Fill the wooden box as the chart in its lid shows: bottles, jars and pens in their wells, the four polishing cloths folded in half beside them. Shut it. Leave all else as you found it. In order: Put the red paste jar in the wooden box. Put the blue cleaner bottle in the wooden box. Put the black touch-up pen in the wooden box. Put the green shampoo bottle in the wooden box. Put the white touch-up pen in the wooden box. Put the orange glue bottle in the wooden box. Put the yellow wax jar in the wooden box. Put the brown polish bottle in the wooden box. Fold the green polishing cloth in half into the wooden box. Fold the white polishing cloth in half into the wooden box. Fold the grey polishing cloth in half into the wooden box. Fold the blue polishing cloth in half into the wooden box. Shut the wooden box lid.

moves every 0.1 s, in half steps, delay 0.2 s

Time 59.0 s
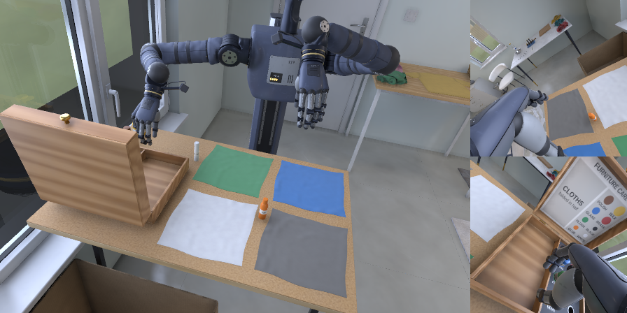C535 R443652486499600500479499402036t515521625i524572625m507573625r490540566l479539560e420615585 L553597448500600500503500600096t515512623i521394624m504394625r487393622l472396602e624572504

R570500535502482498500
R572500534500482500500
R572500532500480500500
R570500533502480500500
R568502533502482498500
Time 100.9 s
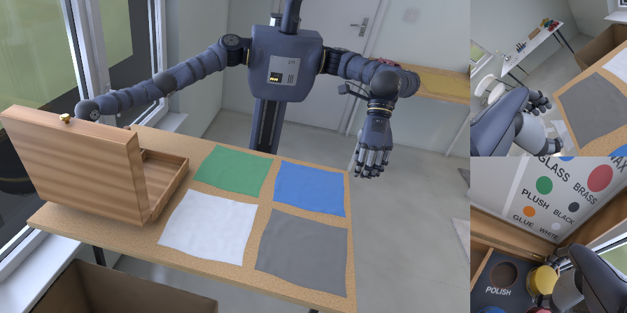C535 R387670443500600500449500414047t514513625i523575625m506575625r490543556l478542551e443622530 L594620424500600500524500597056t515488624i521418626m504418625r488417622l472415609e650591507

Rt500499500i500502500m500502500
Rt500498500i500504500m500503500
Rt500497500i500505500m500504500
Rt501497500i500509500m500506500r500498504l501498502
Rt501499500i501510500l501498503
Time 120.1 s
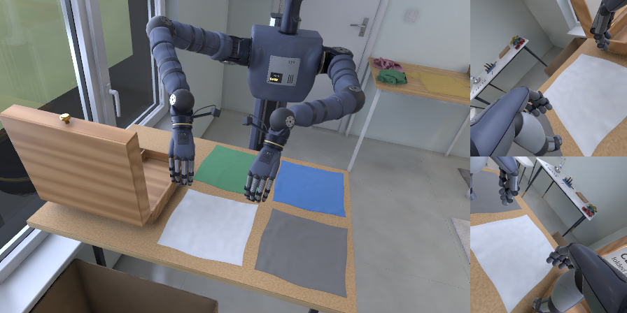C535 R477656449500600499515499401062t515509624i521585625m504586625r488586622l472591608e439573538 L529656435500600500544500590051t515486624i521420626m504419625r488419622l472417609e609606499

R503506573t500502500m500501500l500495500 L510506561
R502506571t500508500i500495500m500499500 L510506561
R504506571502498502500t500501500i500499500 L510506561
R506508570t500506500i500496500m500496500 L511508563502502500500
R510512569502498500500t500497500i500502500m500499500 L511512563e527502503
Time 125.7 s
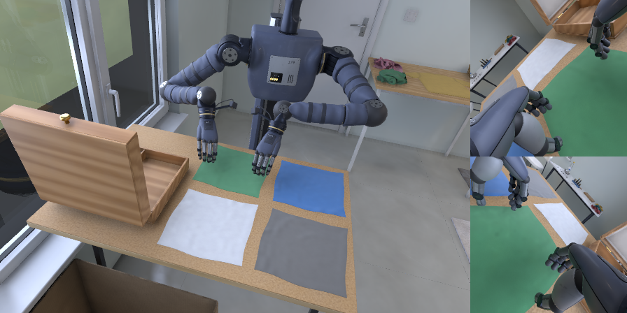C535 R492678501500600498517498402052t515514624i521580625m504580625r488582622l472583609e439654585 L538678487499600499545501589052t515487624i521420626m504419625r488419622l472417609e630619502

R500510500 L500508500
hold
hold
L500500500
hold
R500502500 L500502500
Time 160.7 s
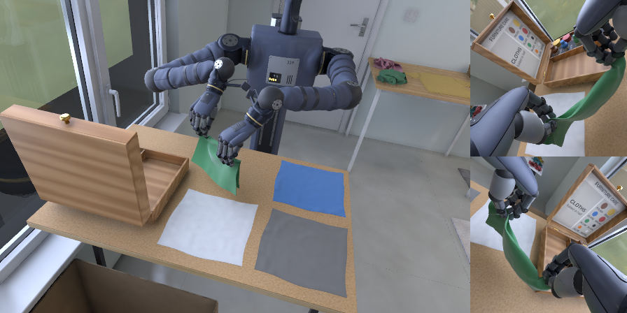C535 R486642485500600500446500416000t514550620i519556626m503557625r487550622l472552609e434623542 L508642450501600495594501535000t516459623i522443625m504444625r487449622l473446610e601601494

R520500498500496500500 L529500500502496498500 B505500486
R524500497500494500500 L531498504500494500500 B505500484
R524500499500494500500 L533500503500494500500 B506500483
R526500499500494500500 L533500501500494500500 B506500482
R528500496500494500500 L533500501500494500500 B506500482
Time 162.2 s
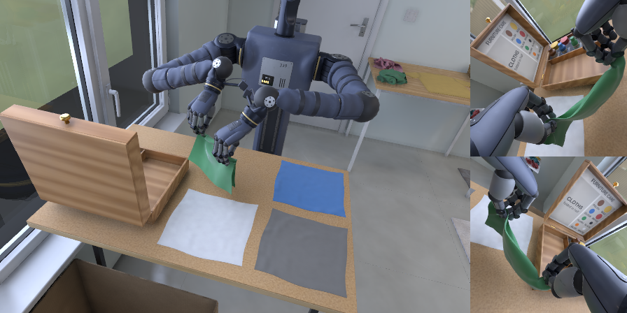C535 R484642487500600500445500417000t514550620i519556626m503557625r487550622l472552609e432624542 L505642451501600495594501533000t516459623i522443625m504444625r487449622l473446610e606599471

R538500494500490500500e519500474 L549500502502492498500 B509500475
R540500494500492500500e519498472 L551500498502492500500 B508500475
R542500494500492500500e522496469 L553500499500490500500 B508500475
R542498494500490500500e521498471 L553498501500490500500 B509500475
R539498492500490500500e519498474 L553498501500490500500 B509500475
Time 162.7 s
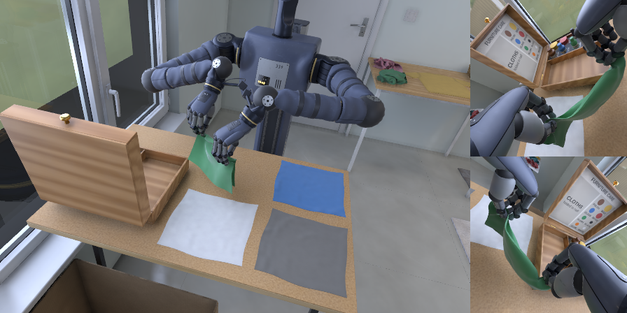C535 R484642487500600500444500417000t514550620i519556626m503557625r487550622l472552609e431623542 L505642451502600495595500533000t516459623i522443625m504444625r487449622l473446610e607599463

R539500492500490500500e519498474 L553500498500490500500 B509500475
R541502492500490500500e523498471 L553502499502490500500 B509500475
R541500492500490500500 L553500499502490498500 B508500476
R539498492500490498500 L551500500500490498500 B508500476
R540498494500490498500 L551498500500490500500 B508500476
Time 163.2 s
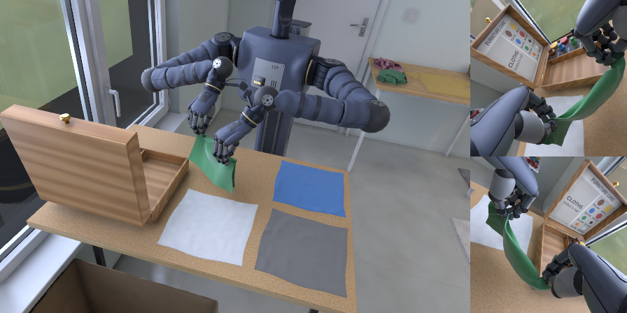C535 R484642487500600500444500417000t514550620i519556626m503557625r487550622l472552609e431623541 L505642451502600495594500533000t516459623i522443625m504444625r487449622l473446610e607599455

R540500494500490500500 L549500500500490500500 B508500476
R537500492500490500500 L549500498500492500500 B508500477
R537500492500490500500 L549500498500492500500 B508500478
R537500492500490500500 L549500498500490500500 B508500479
R535500493500492500500 L547500501500490498500 B507500479
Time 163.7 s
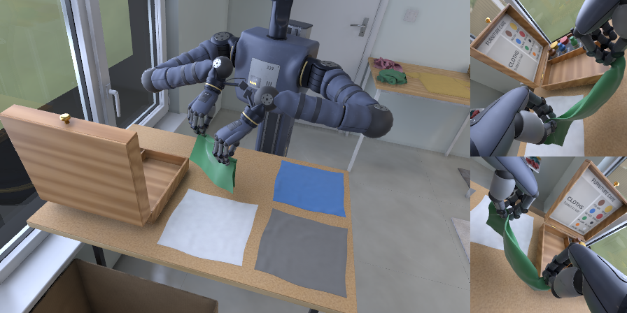C535 R485642487500600500444500417000t514550620i519556626m503557625r487550622l472552609e431623541 L505642450501600495594500533000t516459623i522443625m504444625r487449622l473446610e607599449

R533500493500492500500 L545500501502492498500 B507500479
R534500495500492500500 L543498500502492500500 B507500480
R534500495500492500500 L543500500500492500500e544494514 B507500481
R531500494500492500500 L543502500500492500500 B506500482
R531500494500492500500 L538500498500494500500 B506500483
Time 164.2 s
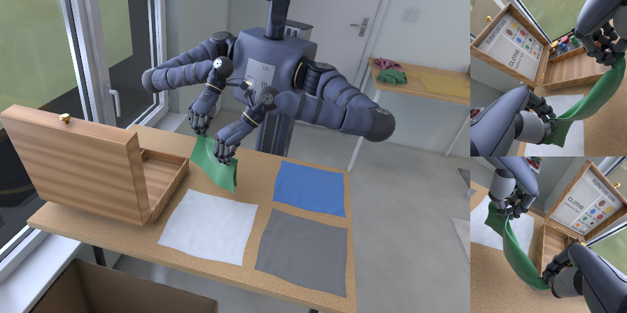C535 R485642486500600500445500417000t514550620i519556626m503557625r487550622l472552609e432623541 L506642450502600495594500534000t516459623i522443625m504444625r487449622l473446610e607599444

R529500494500492500500 L536498499500494500500 B506500485
R525500493500492500500 L535498499500492498500 B505500486
R523498493500494500500 L533500500500492498500 B505500486
R524498495498496500500 L531500500500494500500 B504500487
R522500496498496500500 L528500498500496500500 B504500488
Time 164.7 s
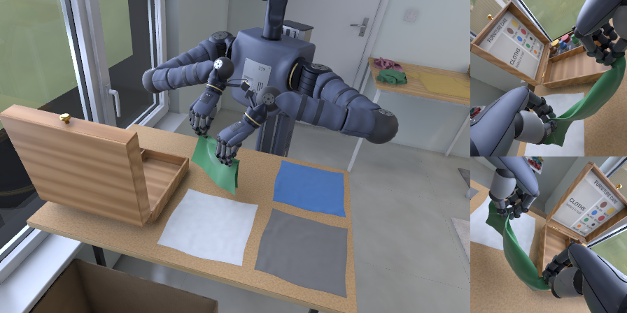C535 R486642486500600500445500416000t514550620i519556626m503557625r487550622l472552609e432623540 L507642450502600495594500535000t516459623i522443625m504444625r487449622l473446610e607599442

R520500496500494500500 L526498499500496500500 B504500490
R518500496500494500500 L524498499500496500500 B503500491
R516500497500496500500 L520500500500496500500 B503500492
R516498497500496500500 L518500500500496500500 B503500493
R511500496 L516500499500496500500 B502500494
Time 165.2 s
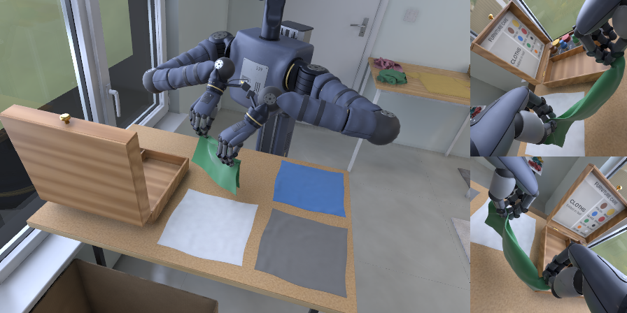C535 R487642485500600500446500416000t514550620i519556626m503557625r487550622l472552609e433623540 L508642449502600495594500535000t516459623i522443625m504444625r487449622l473446610e609599441

R509500496500498498500 L514500499 B501500495
R508500498500498498500 L510500500500498500500
R508500498500498500500 L508500498500498500500 B501500499
R505500497 L508500498
R504498497500498500500 L506500499
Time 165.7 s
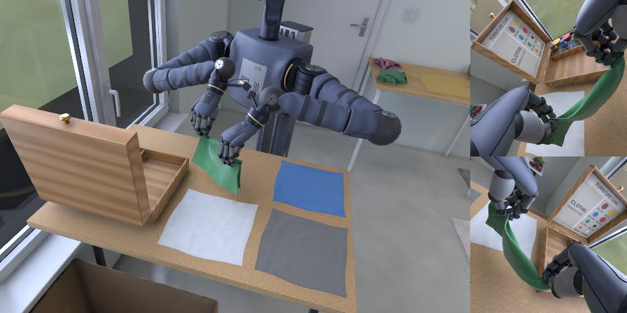C535 R488642485500600500447500415000t514550620i519556626m503557625r487550622l472552609e433623539 L509642449502600495593500536000t516459623i522443625m504444625r487449622l473446610e610600441

L504500499500498500500
hold
R500500500
hold
hold
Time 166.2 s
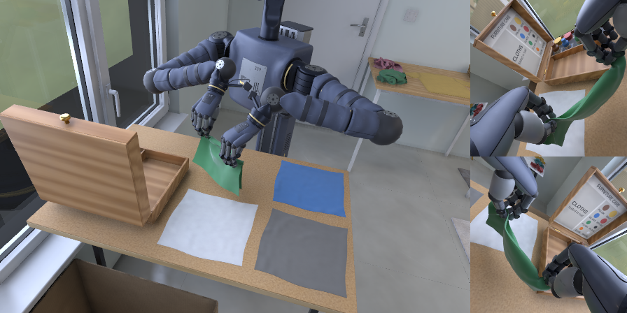C535 R488642484500600500448500415000t514550620i519556626m503557625r487550622l472552609e434623539 L510642449502600495593500537000t516459623i522443625m504444625r487449622l473446610e611600442

hold
hold
hold
hold
hold
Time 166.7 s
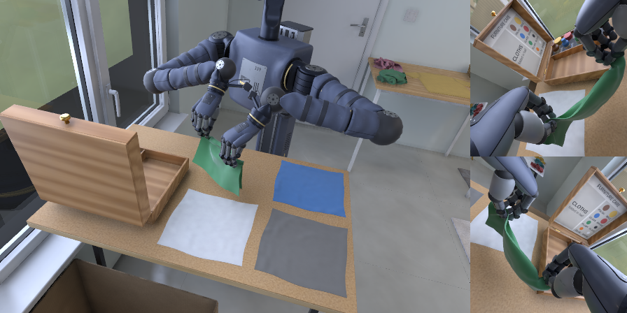C535 R488642484500600500448500415000t514550620i519556626m503557625r487550622l472552609e434623539 L510642449502600495593500537000t516459623i522443625m504444625r487449622l473446610e611600442

hold
hold
hold
hold
hold
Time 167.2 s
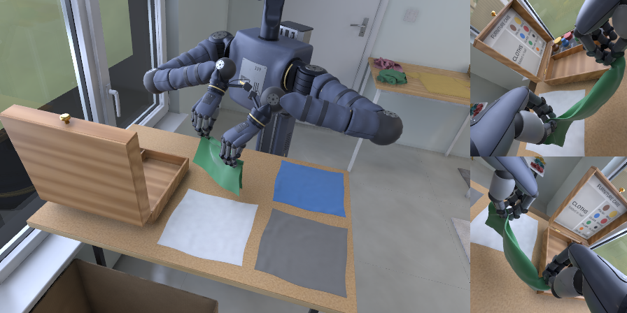C535 R488642484500600500448500415000t514550620i519556626m503557625r487550622l472552609e434623539 L510642449502600495593500537000t516459623i522443625m504444625r487449622l473446610e611600442

hold
hold
R498500498500502500500e496494501 L493500497500502500500
R496500499500504500500e492484502 L487500495500504500500
R493502497500508500500e494482499 L476502491500508500500
R491502496500512500500e497482496 L467502488500512500500
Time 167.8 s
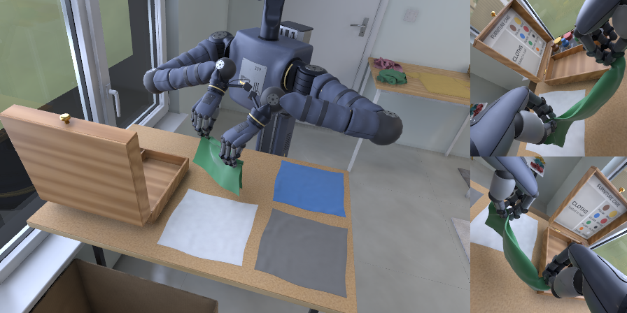C535 R488642484500600500446500416000t514550620i519556626m503557625r487550622l472552609e433621539 L509642448502600495594500535000t516459623i522443625m504444625r487449622l473446610e609600441

R489502494500514500500e497482496 L462502485500514500500
R488502492500514500500e499482496 L460502484500514500500
R488502492500514500500e496484499 L458502484500514500500
R489502494500514500500e501484496 L458502484500514500500
R487504495500514500500e498484498 L458502484500514500500
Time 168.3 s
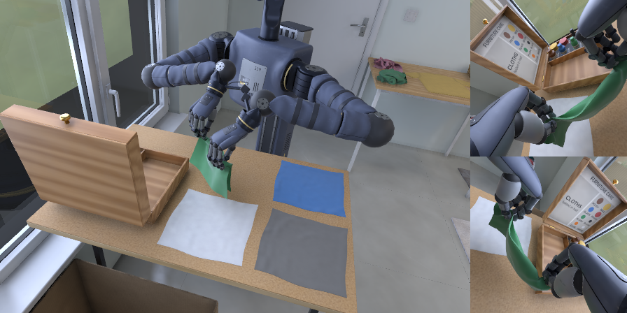C535 R485643482500600500437500422000t514550620i519556626m503557625r487550622l472552609e432617538 L500643445502600495597500525000t516459623i522443625m504444625r487449622l473446610e600600437

R488502492500514500500e499482496 L458502484500514502500
R488502492500514500500e499482496 L458502484500514502500
R488504492500516500500e501484496 L460504484498514500500
R489506494500516500500e501484496 L458506486498516500500
R489508494500514500500e498484498 L458508486500516500500
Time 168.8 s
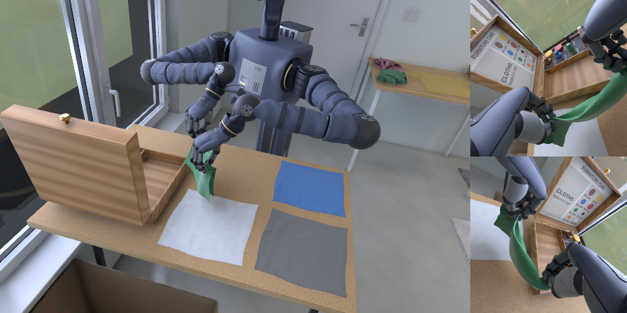C535 R482644480500600500427500431000t514550620i519556626m503557625r487550622l472552609e432612537 L488643440501600495599500511000t516459623i522443625m504444625r487449622l473446610e590601435

R486510493500514500500e500488498 L461510488500514500500
R486512491500514500500e502492498 L461512490500512502500
R488518492500514500500e505492495 L462516491500512502500
R488520492500514500500e505494495 L461518490500514500500
R488520490500514500500e503490495 L462520491500514500500
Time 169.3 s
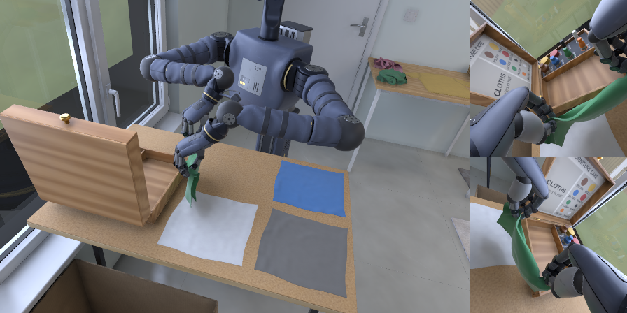C535 R478647478500600500418500443000t514550620i519556626m503557625r487550622l472552609e432609537 L476647436500600495600500497000t516459623i522443625m504444625r487449622l473446610e579602433

R488520490500514500500e503490495 L462522493498512500500
R488518492500512500500e502494498 L466520495498510500500
R491516494500510500500e502492498 L473516495500510502500
R493512497500508500500e505490495 L479510496500508502500
R498506498500506500500e502490498 L487508497
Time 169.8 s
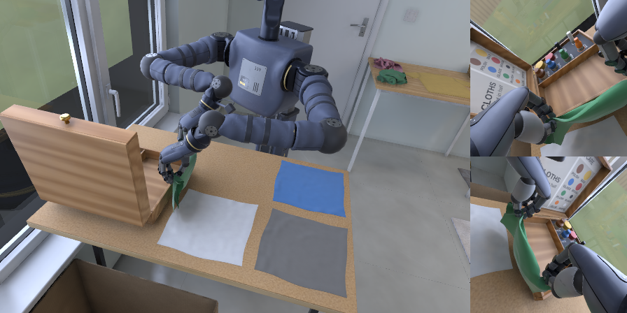C535 R475652476500600500412500453000t514550620i519556626m503557625r487550622l472552609e433607536 L467652434500600495599500486000t516459623i522443625m504444625r487449622l473446610e569605433

R500502498e502494498 L494504499500502500500
Re502494498
R500500500
hold
hold
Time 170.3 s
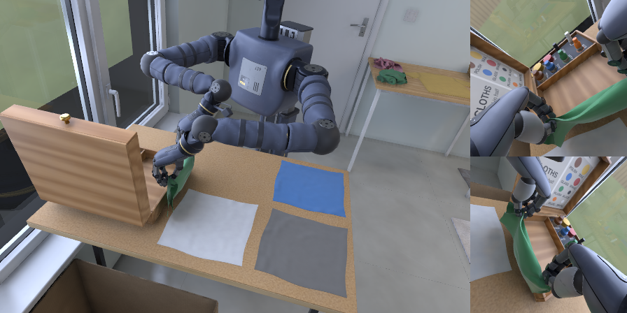C535 R475653475500600500410500456000t514550620i519556626m503557625r487550622l472552609e433605535 L464654434499600495599500483000t516459623i522443625m504444625r487449622l473446610e567606433

hold
hold
hold
hold
hold
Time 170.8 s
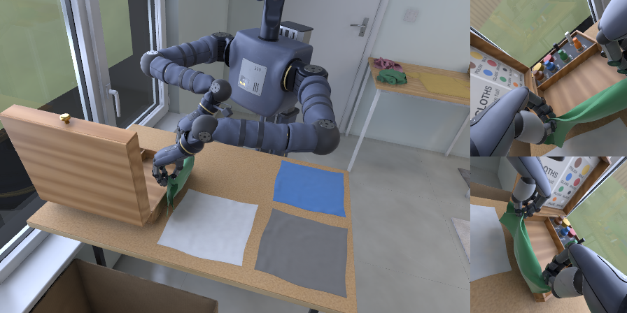C535 R475653475500600500410500456000t514550620i519556626m503557625r487550622l472552609e433605535 L464653434499600495599500483000t516459623i522443625m504444625r487449622l473446610e567606433

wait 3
R494500501 L494500501
R489502504e491486508 L488500502
R483504506e490480510 L483502506
R475504507500502500500e485478515 L477504509
R471504508e483474518 L471506508
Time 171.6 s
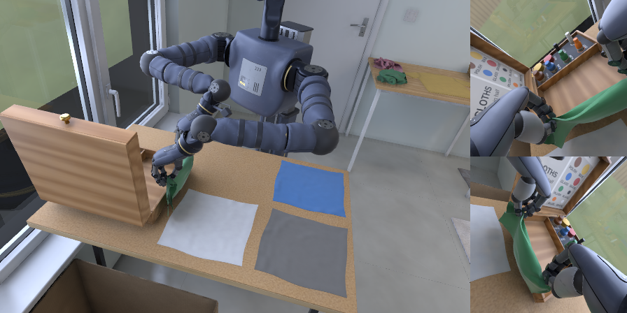C535 R473654476500600500410500456000t514550620i519556626m503557625r487550622l472552609e432603537 L463653434499600495599500483000t516459623i522443625m504444625r487449622l473446610e565606433

R469504508500502500500e484468520 L467506507
R467504507e482480522 L467504509l500501500
R467504509500502500500e482494522 L469504508
R469504508 L467502507
R469508508500502500500 L467508511
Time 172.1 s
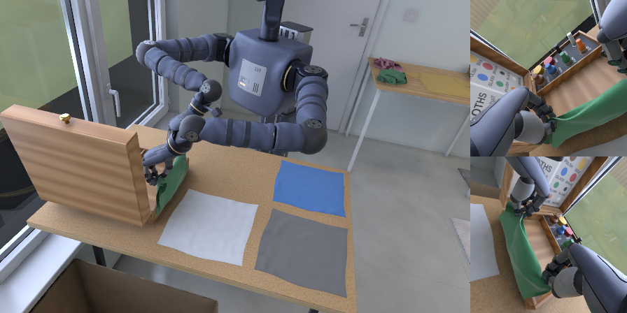C535 R465655478500600500410500457000t514550620i519556626m503557625r487550622l472552609e427598542 L455655436499600495599500483000t516459623i522443625m504444625r487449622l473447610e557607435

R469510508 L469510508
R469510506500504500500 L471510506
R471514506 L471512508
R471514508 L471514508
R471514508500502500500 L471514508
